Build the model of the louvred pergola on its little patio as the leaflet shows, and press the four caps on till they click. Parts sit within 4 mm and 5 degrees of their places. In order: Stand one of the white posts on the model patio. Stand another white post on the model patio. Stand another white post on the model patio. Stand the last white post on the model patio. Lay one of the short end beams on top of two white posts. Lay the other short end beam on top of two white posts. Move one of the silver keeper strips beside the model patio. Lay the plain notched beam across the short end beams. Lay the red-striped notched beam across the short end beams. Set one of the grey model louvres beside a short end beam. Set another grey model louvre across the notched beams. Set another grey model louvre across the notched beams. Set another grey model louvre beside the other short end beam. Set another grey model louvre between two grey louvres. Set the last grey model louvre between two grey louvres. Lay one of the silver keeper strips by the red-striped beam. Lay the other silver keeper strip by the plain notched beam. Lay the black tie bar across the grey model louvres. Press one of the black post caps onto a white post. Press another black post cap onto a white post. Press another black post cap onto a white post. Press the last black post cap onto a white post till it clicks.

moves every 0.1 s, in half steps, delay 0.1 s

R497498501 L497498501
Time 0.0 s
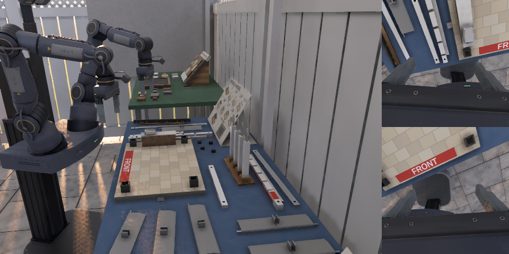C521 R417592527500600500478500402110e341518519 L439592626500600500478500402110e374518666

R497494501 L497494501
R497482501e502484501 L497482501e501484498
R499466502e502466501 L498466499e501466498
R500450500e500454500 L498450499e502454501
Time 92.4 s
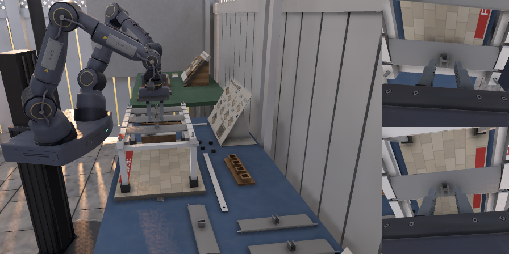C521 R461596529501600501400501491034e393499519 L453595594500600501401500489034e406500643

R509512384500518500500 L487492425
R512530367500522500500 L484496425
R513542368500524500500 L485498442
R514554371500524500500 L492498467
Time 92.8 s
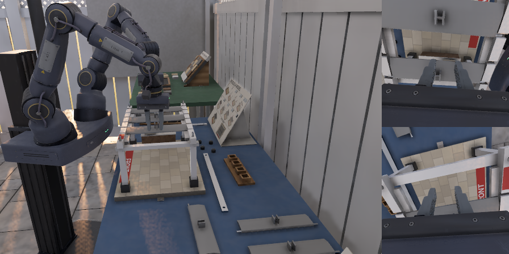C521 R463600505500600501400500505034e394500511 L451593580499600501401500490034e410500638

R513562380498522499500 L497498489
R516574379498522499500
R515582388498520499500
R514582399500516500500
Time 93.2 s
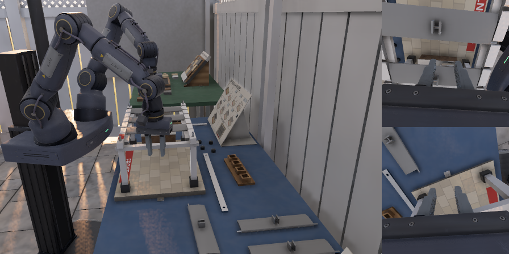C521 R466614480500600501402500520034e404508503 L450593577499600501401500489034e412501636

R512580409500514500500
R510566429498510499500
R505546452498508499500
R501524475
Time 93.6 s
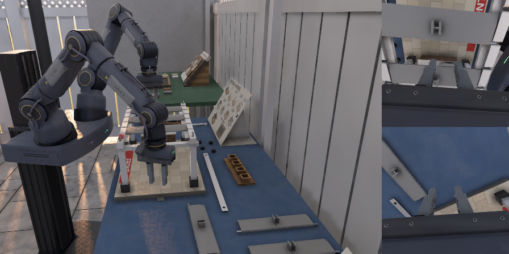C521 R469629463500600501404500529034e414521493 L450593577499600501401500489034e411501636

hold
hold
hold
hold
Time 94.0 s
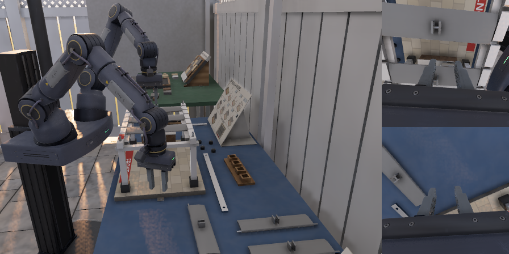C521 R469631461500600501405500530034e415523491 L450593577499600501401500489034e411501636

hold
R501498503
L498500503
hold
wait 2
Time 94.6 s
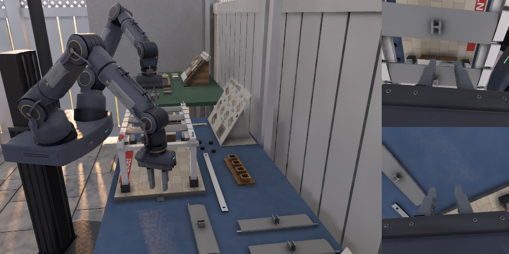C521 R469631461500600500405500531034e415523492 L450594578499600501401500489034e411501636

R497498501
B501495503
B503487510
R498498499 B505478518
B507469525
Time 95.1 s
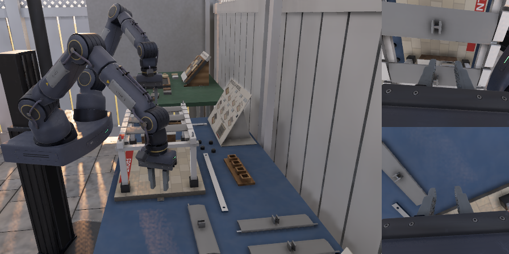C521 R470631461500600500404500529034e416523490 L450594577499600501401500488034e411501634

B510460532
B512452538
B514445543
B516439549
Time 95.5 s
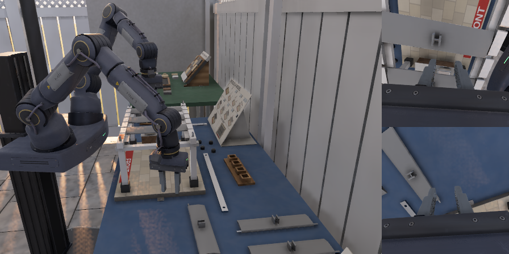C521 R481631456500600500402500521034e424523481 L451594570499600501402500480034e406501624

B517434553
B518432555
B519431556
B519430556
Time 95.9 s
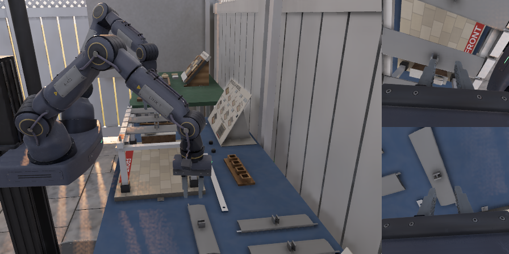C521 R499631449500600500400500506034e440523465 L453594557499600501406500466034e401501604

B519429557
B518433554
B517435552
B516438550
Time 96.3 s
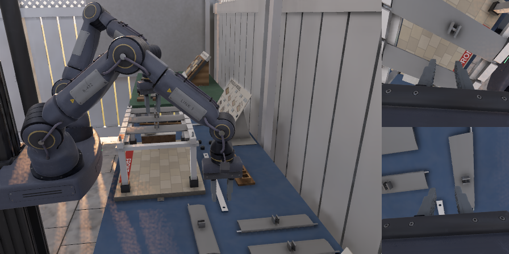C521 R520631445500600501400500490034e459523452 L457593544499600501413500451034e398501583

B514444545
B513451540
B510459533
B508468526
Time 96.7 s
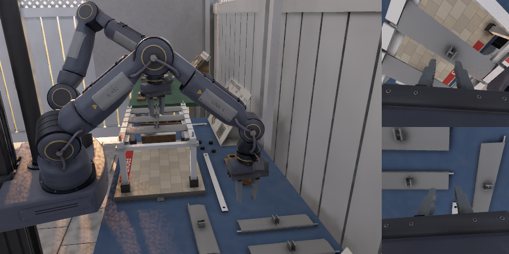C521 R538631444500600501403500477034e476523443 L462593535499600501420500440034e399501565

B505476519
B503485512
hold
hold
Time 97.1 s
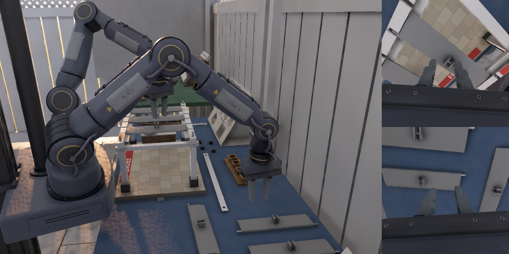C521 R546631445500600501404500472034e484523440 L465594531499600501424500435034e399501557

hold
hold
hold
R516508481500504500500 L510504471500490500500
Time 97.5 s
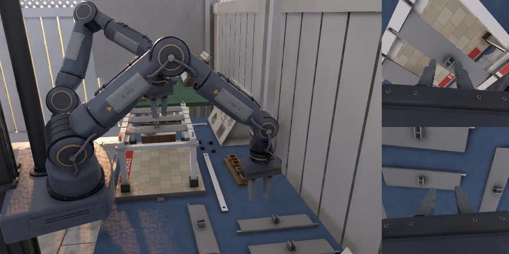C521 R546631445500600500404500472034e484523440 L464594531499600501424500435034e400501557

R534518462500508500500 L521512441500480500500
R555534439500516500500 L535518409500472500500
R564540428500522500500 L543522393501466498500
R565544427500520500500 L547528382501462498500
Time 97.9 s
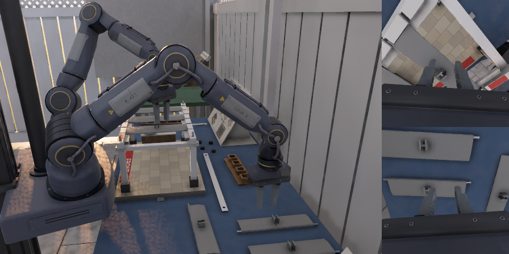C521 R552634438500600500403500477034e489529437 L469596521499600501432499427034e408502554

R561540434500514500500 L548536380498460499500
R545538452 L548544384498460499500
R526530471499504497500 L547552393499460497500
R510516487 L548562396499460497500
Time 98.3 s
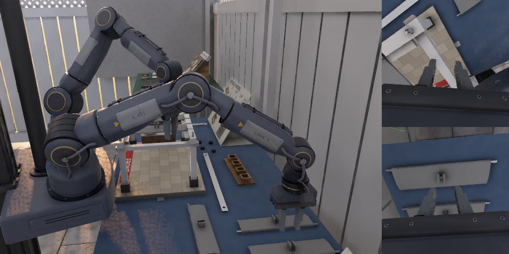C521 R564643425499600501401499488034e497545431 L479603496499600500455500411034e425507539

L549572399498460499500
R497498501500500500500 L547578402498462499500
L546582407499462497500
L544584410501464498500
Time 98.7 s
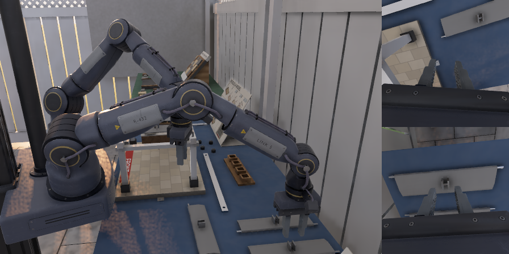C521 R566646423500600500401500489034e498548430 L489617475499600500481500402034e440518521

L543586412499466497500
L541584420498470499500
L536578431498472499500
L525564450498480499500
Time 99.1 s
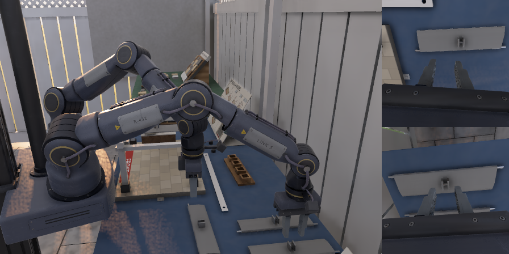C521 R566646423500600500401500489034e498548430 L498635456499600501505501400034e449535502

L517548468499486497500
L508524486
hold
hold
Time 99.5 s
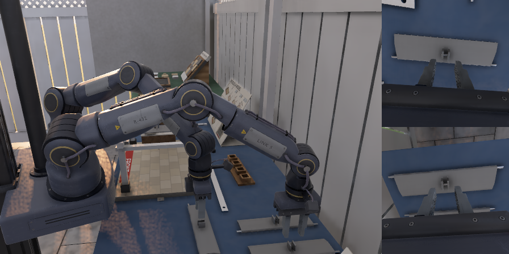C521 R566646423500600500401500489034e498548430 L502646449499600501516501401034e451547493

hold
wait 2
L498498503
hold
hold
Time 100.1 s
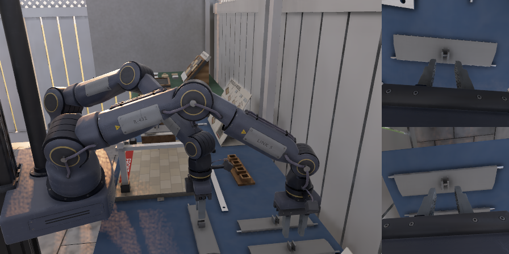C521 R566646423500600500401500489034e498548430 L502646449500600500516500401034e451547493

hold
R498526503 L499526502
R498552503498500499500 L501552503e514544499
R496562502 L501562503
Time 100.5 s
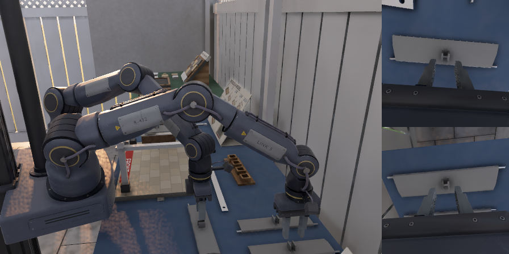C521 R566649423500600500401500489034e498549430 L502649449500600501516501401034e452548493

R499542502499500497466 L500544500498498499466
R497524501 L496526500
R497508501 L497510501
R497500501500500500500
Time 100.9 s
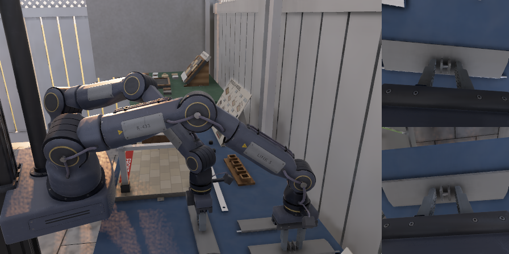C521 R566658423501600500401501489028e500556431 L502658449500600500516500401034e454555493

hold
hold
hold
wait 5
L497474501
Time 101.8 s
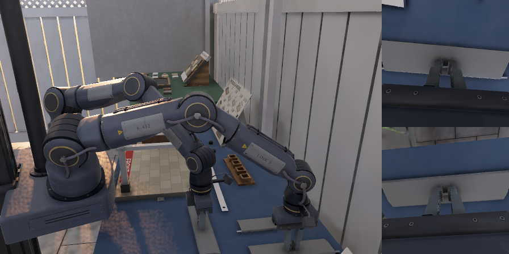C521 R566658423501600500401501489017e500556431 L503658449500600500517500401017e454556493

R495494501 L496448502500502500500
R495474501 L499428506500508500500
R496450502500498500500 L497420512500514500500
R493432508500492500500 L497400528500530500500
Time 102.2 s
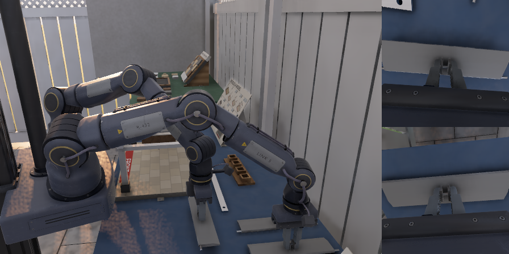C521 R566655423500600500401500489017e499555431 L503648450500600500513500401017e453550494

R482428515500482500500 L494382545500548500500
R465414535500462500500 L492376560500556500500
R445404553500440500500 L487378565500558500500
R431396568500426500500 L482382573500558500500
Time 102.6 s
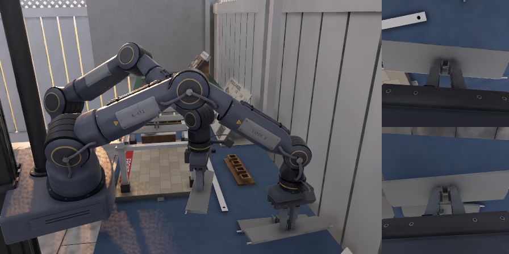C521 R561640428501600500405501470017e495542432 L502624459500600500480500402017e449534505

R425400572500422500500 L479388578502558501500
R422400577500418500500 L476394588502554501500
R419404577499418502500 L470404594500550500500e457452588
R418408579499418502500 L464416604500546500500
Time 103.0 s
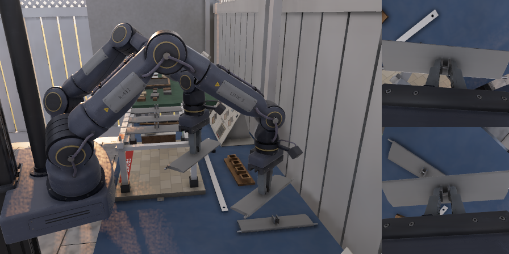C521 R546619443501600500436501423017e482520434 L498602476500600500443500418017e442520521

R418412584499418502500 L458424610501542503500
R414418586500416500500 L452434616502538501500
R408424587500418500500 L450446619500536500500
R404432587500420500500 L446456622500534500500
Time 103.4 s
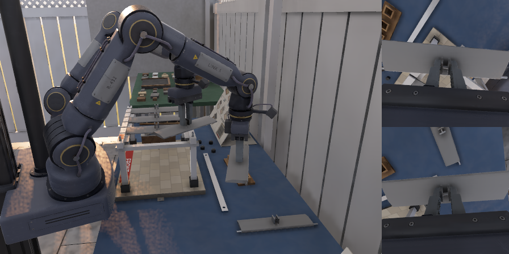C521 R530602460501600500489500401017e468507432 L490587498500600500422500438017e429510540

R401438588499420502500 L445464623499532502500
R396448589499418502500 L443474627502530501500
R394456588500420500500 L444484625502530501500
R389464588502420501500 L443492627500530500500
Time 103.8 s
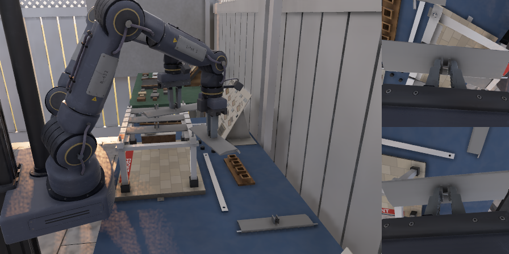C521 R510591478500600500545500411017e457500431 L479581524500600500410500457017e412504554

R389472585502422501500 L444500625500530500500
R386478586500420500500 L443508627502528501500
R387486584500422500500 L445516623502526501500
R388496582499422502500 L446524622500522500500
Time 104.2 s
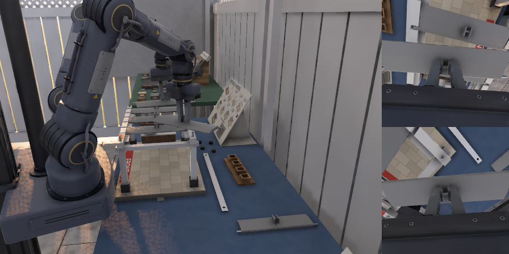C521 R487585497501600500587500450017e452497432 L468582551500600500403500476017e395502562

R393510578499422502500 L446532617500518500500
R409532567500432500500 L450546603501512498500
R426554554502444501500 L457558588503508499500
R453562532502466501500 L473560556
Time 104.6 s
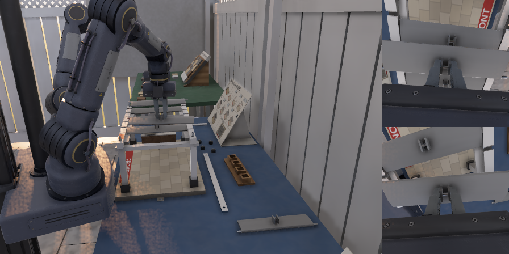C521 R467589513500600500600500500017e452498441 L458590574500600500401500487017e386502565

R478556513502484501500 L488552523502502501500e510516527
R495532501 L495530504e508512518
R499512497 Le502504508
hold
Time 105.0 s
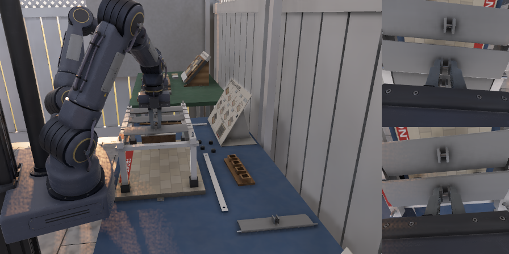C521 R462599516500600500599500512017e454500448 L456599580500600500401500489017e387505569

hold
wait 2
R500498496 L500498496
R501498494 L501498494
hold
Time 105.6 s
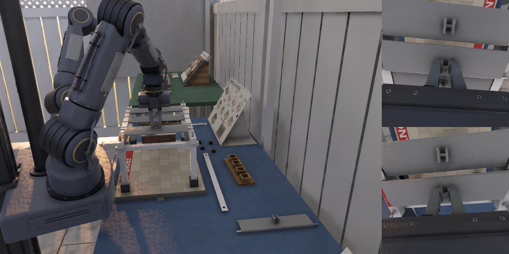C521 R463599516500600500599500511017e454500448 L456599580500600501401500489017e387504569

hold
hold
R499500497
R499504497 L498504499
R499508497 L497508498498500499500
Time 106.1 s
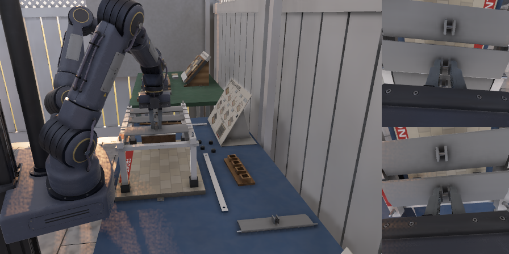C521 R463599515500600500599500511017e454500448 L456599579500600501401500489017e387504569

R498510499 L497510498
R498510499 L498508499
R499510497 L499510497
R499512497 L499510497
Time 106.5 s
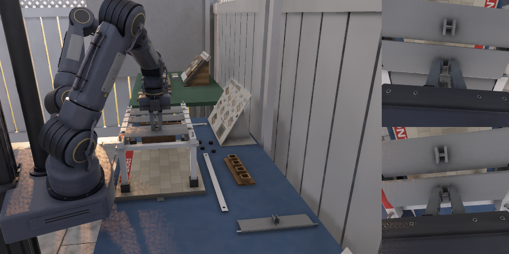C521 R463602516500600500599500511017e455501449 L456602579500600500401500489017e387505570

R499512497 L498510496
L498508496
R499502497
hold
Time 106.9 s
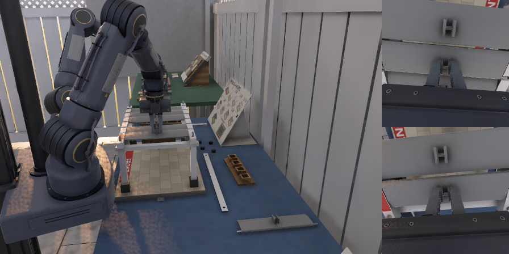C521 R463604516500600500599500511017e456502450 L456604579500600500401500489017e388506571

hold
R498498499500500500517 L499498497500500500517
hold
R498500499 L499500497
hold
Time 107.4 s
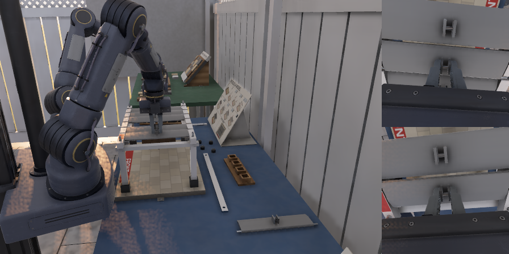C521 R463604516500600500599500511017e456502451 L456604579500600500401500489017e388506571

hold
L498498499
hold
hold
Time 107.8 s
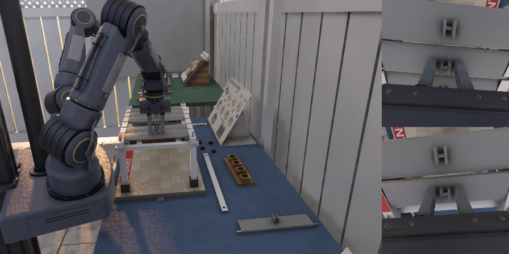C521 R463604516500600500599500511034e456502451 L456604579500600500401500489034e388506571

hold
R499472497 L499474497
R501448494501502498500 L499452497
R516446484501512498500 L499442497
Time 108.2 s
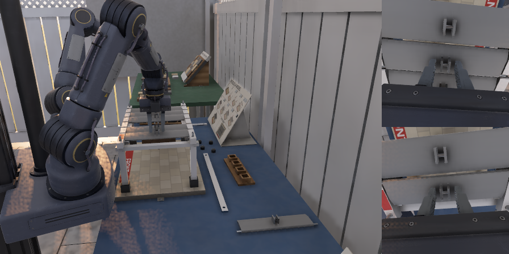C521 R463601516500600500599500511034e455501450 L456601580500600500401500489034e388505570

R539464470500528500500 L499452497
R574480453499550502500 L499472497
R598492437500568500500 L499488497
R610502428500580500500
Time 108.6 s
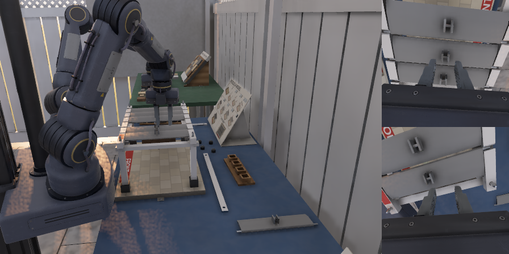C521 R474594509500600500599500485034e454499443 L455593579500600500401500489034e385503567

R607510429500582500500
R606516431500584500500
R599522436500580500500
R592528439500582500500
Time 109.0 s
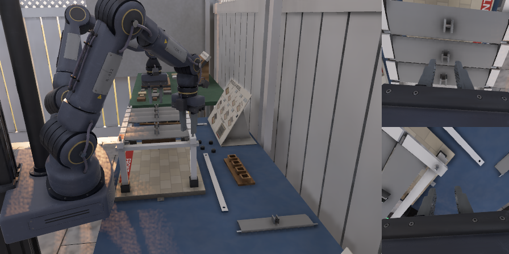C521 R496597494500600501574501433034e457500438 L456593579500600500401500489034e385503567

R590534439498582499500
R588540443498582499500
R587542445501582498500
R584546445501584498500
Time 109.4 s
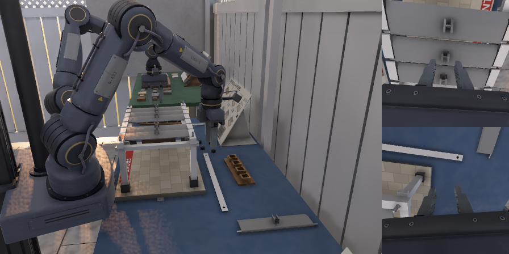C521 R514604482499600500525500403034e462503439 L456593579500600500401500489034e385503567

R582548449500582500500
R582554449500582500500
R579556449501580498500
R579560449499582497500
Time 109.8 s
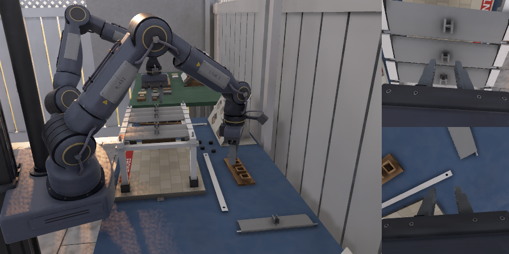C521 R532615472499600500467500406034e472511443 L456593579500600500401500489034e385503567

R579564449498584499500
R581572450500584500500
R580576452501582498500
R573574455501576498500
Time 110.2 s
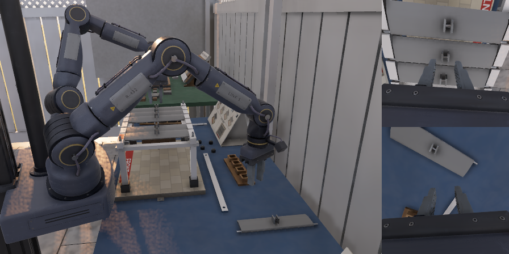C521 R548629461499600500420500440034e483524447 L456593579500600500401500489034e385503567

R568574457501574498500
R553564466501558498500
R533548480501538498500
R516526489500518500500
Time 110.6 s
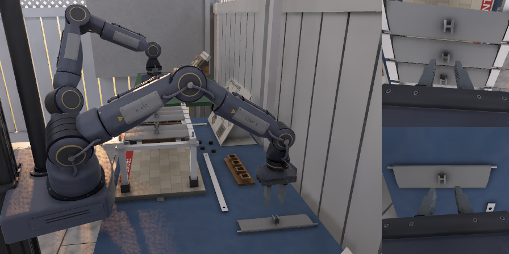C521 R561643454500600500402500483034e493542447 L456593579500600500401500489034e384503567

R505508496500506500500
hold
hold
hold
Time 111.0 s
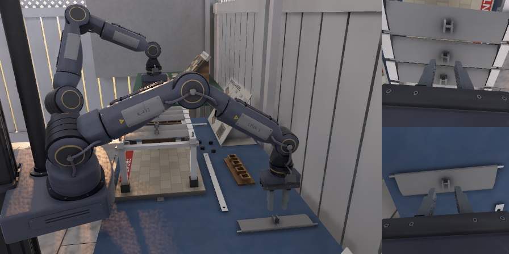C521 R562645453500600500401500488034e495546447 L456593579500600500401500489034e384503567

hold
R497498501
L497500501
R497498501
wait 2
R497528498
